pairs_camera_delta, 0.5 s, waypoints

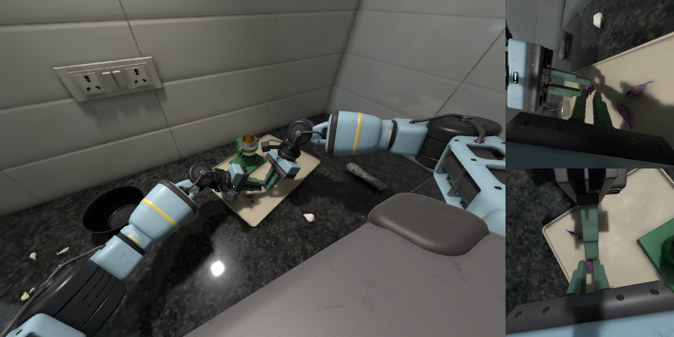R 54 55 601, -42 77 48, -46 -63 63, 14. L 23 58 597, 85 15 51, -42 77 48, 13. Base. Head -27 45. Camera 514, 0 -71 -71

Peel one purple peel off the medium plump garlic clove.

R: position x=+0 y=+7 z=+7 rotation rx=+0.1 ry=+0.1 rz=-0.1 grip=-5 | L: position x=-6 y=-1 z=-3
